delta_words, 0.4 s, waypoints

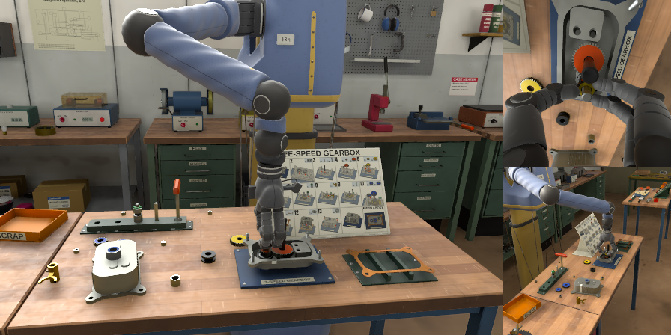R 49 473 856, 0 100 0, 22 0 -98, 19, tips 0 -24 159, 15 18 161, -15 18 161. Base. Camera 552, 1 31 95, 100 -2 0

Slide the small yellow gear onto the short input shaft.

R down 15 tipnear 1 close 15t500509495i500493497m500493496 B500500500
